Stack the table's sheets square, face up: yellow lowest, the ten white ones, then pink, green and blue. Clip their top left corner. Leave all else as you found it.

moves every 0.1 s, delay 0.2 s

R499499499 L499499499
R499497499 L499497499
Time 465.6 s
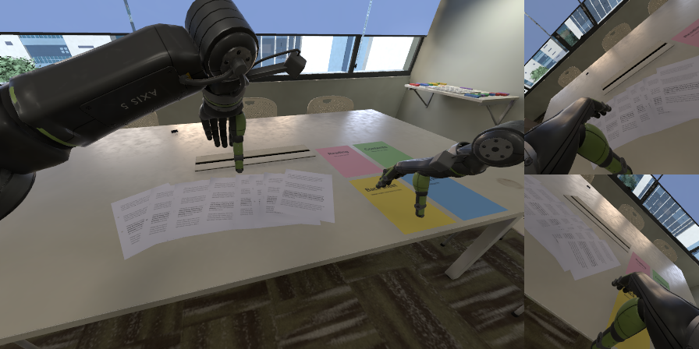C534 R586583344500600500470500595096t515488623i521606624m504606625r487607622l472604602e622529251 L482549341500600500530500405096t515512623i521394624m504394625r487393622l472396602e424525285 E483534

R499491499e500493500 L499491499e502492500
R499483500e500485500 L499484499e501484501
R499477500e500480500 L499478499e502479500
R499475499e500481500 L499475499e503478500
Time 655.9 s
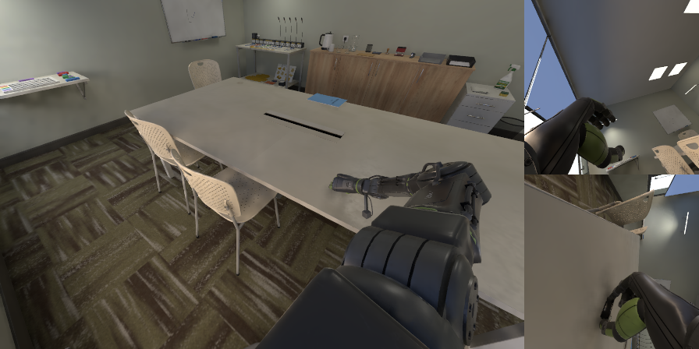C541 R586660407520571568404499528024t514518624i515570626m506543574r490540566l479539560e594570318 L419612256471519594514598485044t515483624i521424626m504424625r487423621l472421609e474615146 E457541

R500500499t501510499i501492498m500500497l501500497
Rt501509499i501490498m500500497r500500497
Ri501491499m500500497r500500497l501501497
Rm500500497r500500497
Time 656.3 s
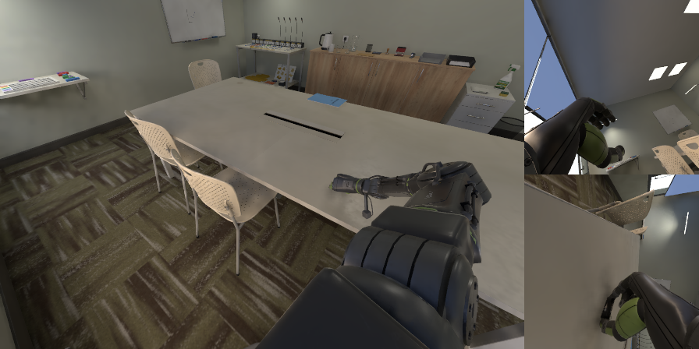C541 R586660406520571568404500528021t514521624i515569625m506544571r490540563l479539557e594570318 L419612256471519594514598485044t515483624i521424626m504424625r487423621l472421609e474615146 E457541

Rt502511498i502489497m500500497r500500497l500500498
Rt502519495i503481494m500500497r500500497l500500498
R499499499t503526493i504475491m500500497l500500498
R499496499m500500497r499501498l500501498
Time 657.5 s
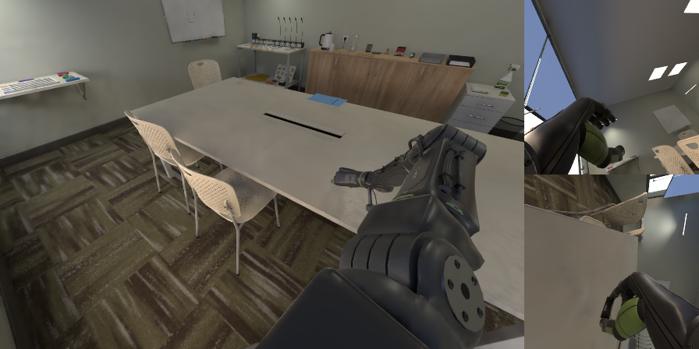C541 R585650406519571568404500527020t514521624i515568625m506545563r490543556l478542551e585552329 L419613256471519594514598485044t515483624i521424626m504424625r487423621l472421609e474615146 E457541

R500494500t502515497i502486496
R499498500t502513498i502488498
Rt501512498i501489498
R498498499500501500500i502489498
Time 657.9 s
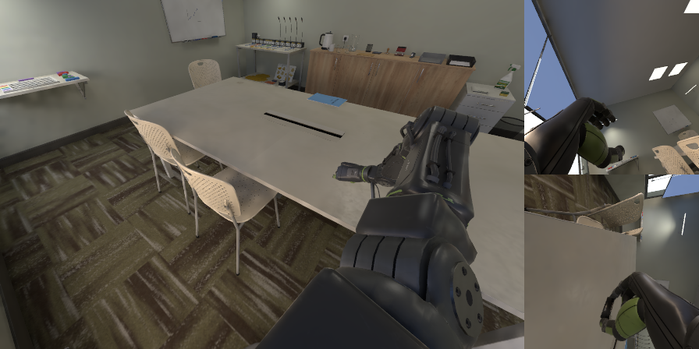C541 R586645406519571568404500528020t515521624i515568625m506545563r490543555l478542551e582548331 L419612256471519594514598485044t515483624i521424626m504424625r487423621l472421609e474615146 E457541

R493491495496504503500
R488483492491508506500
R486480490489511507500
R485480489488511507500
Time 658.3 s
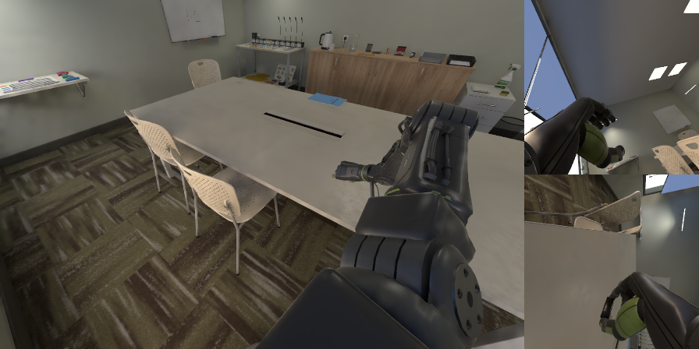C541 R583642404520576562406497534020t515521624i516568626m506545563r490543555l478542551e578541332 L419612256471519594514598485044t515483624i521424626m504424625r487423621l472421609e474615146 E457541

R483480488488511507500e477471505
R482481488489511508500e478474504
R480482488489511508500
R478483488488511507500
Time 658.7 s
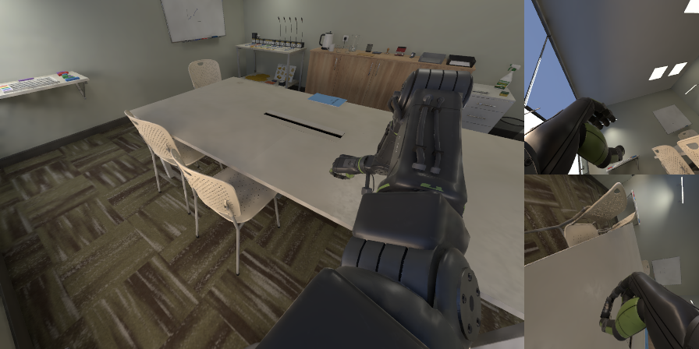C541 R577635398519588544414494550020t515521624i516568626m506545563r490543555l478542551e568529334 L419613256471519594514598485044t515483624i521424626m504424625r487423621l472421609e474615146 E457541

R476483488488511507500
R474483487488511507500t501514497i501487496
R473484487489511507500t501512498i501489497e476480497
R471484488489511507500t501515497i501486497e481481495
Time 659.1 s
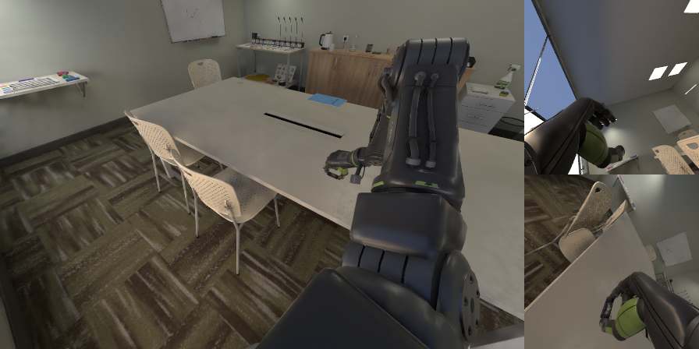C541 R566628392515596524424495565020t515521624i515568625m506545563r490543555l478542551e560518333 L419613256471519594514598485044t515483624i521424626m504424625r487423621l472421609e474615146 E457541

R469486487488511507500t501518496i502484496e492481490
R467486487489512507500t502520495i503481495e498481488
R465487487489512506500t502518496i503484496e496483489
R464487488489512506500t502520495i503482495e494485490
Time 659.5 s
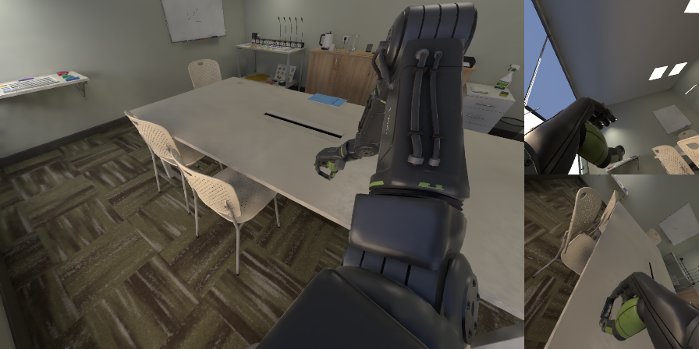C541 R553622386507600505437500578020t515522624i515567625m506545563r490543555l478542551e555509329 L420613256471519594514598485044t515483624i521424626m504424625r487423621l472421609e474615146 E457541

R461488488490513506500t502523494i503480493e494487491
R460489488491514505500t502525493i503477492e494488492
R459490489492515505500t502526492i503476491e496491493
R459491491493516504500i503477492e498494494
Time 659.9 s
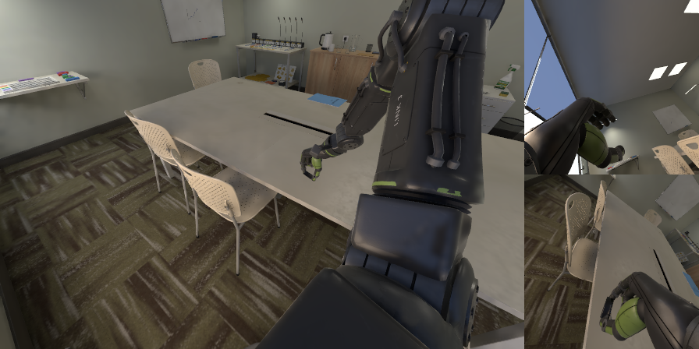C541 R536617380498599490453508588019t515522624i515567625m506545563r490543555l478542551e552503325 L420613256471519594514598485044t515483624i521424626m504424625r487423621l472421609e474615146 E457541

R460492492496517504500e512500495
R463494493498517504500e539515498
R467495493499517505500e549528502
R471495494501516504500
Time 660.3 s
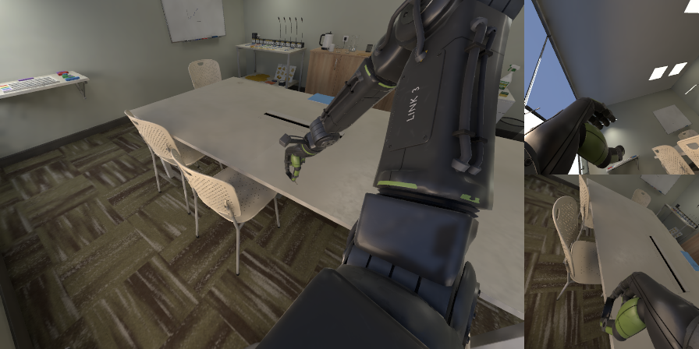C541 R519613377489598485476512596019t515522624i515567625m506545563r490543555l478542551e560504323 L420612257471519594514598485044t515483624i521424626m504424625r487423621l472421609e475615146 E457541

R475495498504516504500
R478496498506516504500
R481498498507516505500t502523494i503480494
R486499499507514505500t501515497i502488497
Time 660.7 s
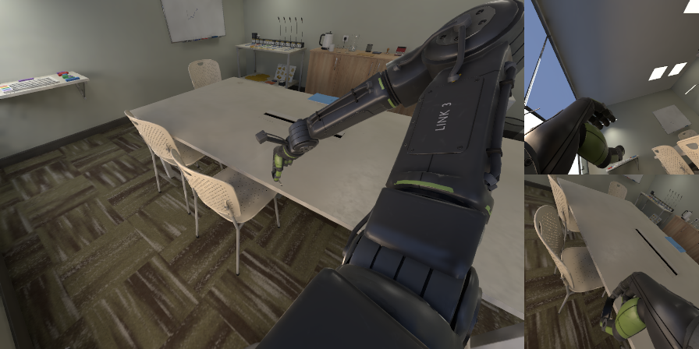C541 R507611375479598493499507600019t515522624i515567625m506545563r490543555l478542551e570515326 L420612256471519594514598485044t515483624i521424626m504424625r487423621l472421609e474615146 E457541

R492499500504509504500t501512498i502491498
Ri502490498
R499499499
hold
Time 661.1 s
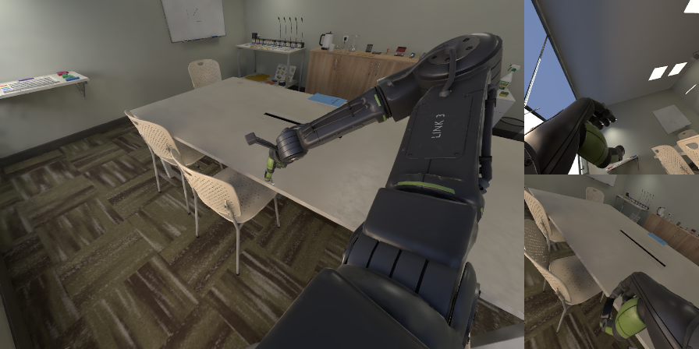C541 R503611376474596503513500599020t515522624i515568625m506545563r490543555l478542551e572521329 L420612256471519594514598485044t515483624i521424626m504424625r487423621l472421609e474615146 E457541

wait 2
B499500500
B495500501
B490500501
B485499502
